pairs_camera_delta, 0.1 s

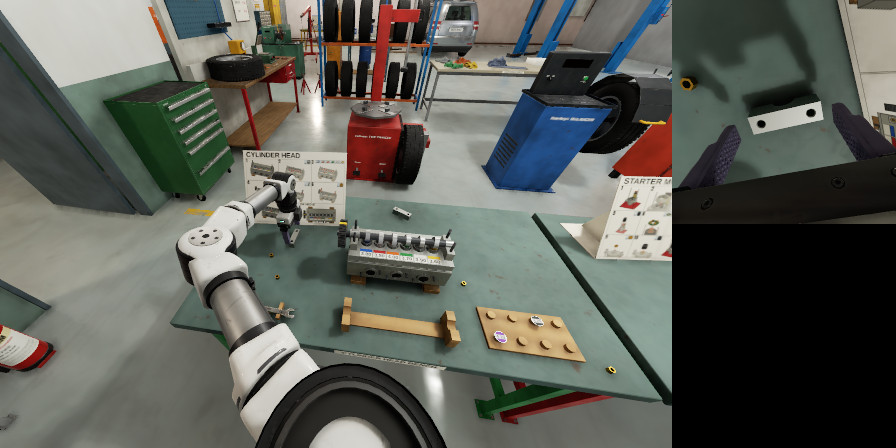R -169 28 870, 0 71 70, 22 -68 70, 94. Base. Camera 1477, 0 -72 -69

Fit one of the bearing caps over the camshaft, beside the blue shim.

position x=+3 y=+10 z=+10 rotation rx=+0.0 ry=-0.3 rz=-0.2 grip=-1 | base forward=+0 left=+0 turn_left=+0.0
